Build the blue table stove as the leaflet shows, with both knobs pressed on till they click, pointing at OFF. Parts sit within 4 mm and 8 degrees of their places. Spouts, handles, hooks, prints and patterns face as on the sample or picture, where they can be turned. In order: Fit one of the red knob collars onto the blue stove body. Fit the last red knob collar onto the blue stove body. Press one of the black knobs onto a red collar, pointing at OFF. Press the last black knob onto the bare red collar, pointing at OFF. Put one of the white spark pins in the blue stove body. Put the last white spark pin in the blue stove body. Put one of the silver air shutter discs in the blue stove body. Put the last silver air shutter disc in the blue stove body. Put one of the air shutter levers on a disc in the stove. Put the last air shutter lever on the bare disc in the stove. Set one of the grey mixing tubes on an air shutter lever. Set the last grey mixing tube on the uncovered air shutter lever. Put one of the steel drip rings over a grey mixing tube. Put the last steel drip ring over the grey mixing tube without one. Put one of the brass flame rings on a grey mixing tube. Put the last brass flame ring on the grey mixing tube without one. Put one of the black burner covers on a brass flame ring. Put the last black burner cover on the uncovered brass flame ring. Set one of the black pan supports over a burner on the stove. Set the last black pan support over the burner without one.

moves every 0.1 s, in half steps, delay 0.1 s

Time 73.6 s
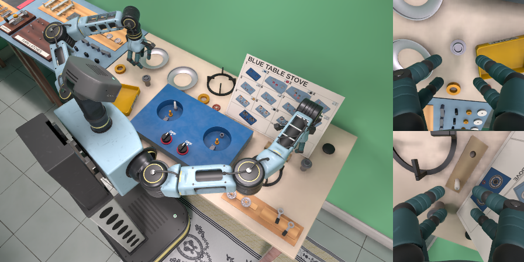C558 R589754391499600500510500599036t519474631i519526631m481526631r481475631e536706337 L434737493500600500452500412045t519531631i519470631m481470631r481530631e361697485

hold
hold
hold
hold
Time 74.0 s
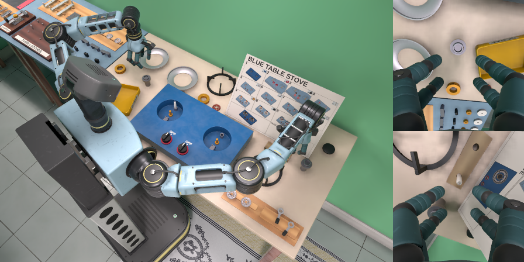C558 R590754391500600500510500599036t519474631i519526631m481526631r481475631e536706337 L434737493500600500452499412045t519531631i519470631m481470631r481530631e361697485

R502502499
R502502501
hold
hold
R499502498
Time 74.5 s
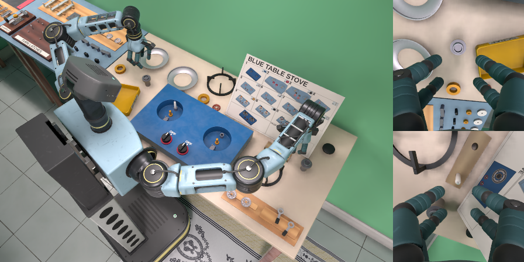C558 R590754391500600500510500599036t519474631i519526631m481526631r481475631e536706337 L434737493500600500452499412045t519531631i519470631m481470631r481530631e361697485

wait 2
R499514496500502500500t500505500i500495500m500496500r500504500
R499528496
R499544496t500505500i500495500
R499550498t500505500i500495500m500496501r500504501
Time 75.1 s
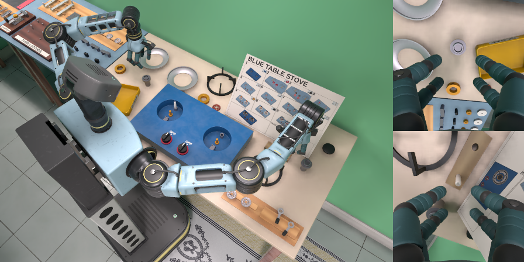C558 R590757391500600500511500599028t519478631i519523631m481523631r481478631e536708337 L434737493500600500452499412045t519531631i519470631m481470631r481530631e361697485

R499544498t500505500i500495500m500496501r500504501
R499530498t500505500i500495500m500496500r500504500e499498504
Rt500505500i500495500m500495500r500505500e499492502
Rt500505500i500495500m500494500r500506500
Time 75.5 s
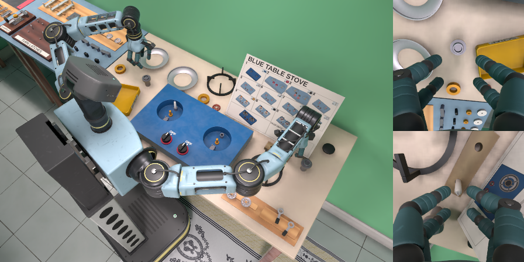C558 R590764391500600499511501599018t519484631i519517631m481519631r481481631e536709336 L434737493500600500452499412045t519531631i519470631m481470631r481530631e361697485

Rt500505500i500495500
R501502498t500505500i500495500m500495500r500505500
Rt500505500i500495500m500494500r500505500
Rt500501500i500499500m500494500r500505500
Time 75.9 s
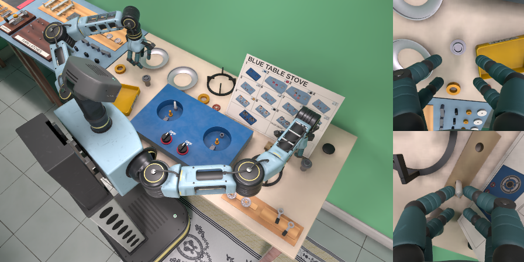C558 R590764391500600500511500599008t519489632i519513631m481513631r481487631e536709336 L434737493500600500452499412045t519531631i519470631m481470631r481530631e361697485

Rm500494500r500505500
Ri500500499m500494500r500505500
Rt500502499i500497499m500499499r500502499
Rt500506497i500492497m500495497r500505497
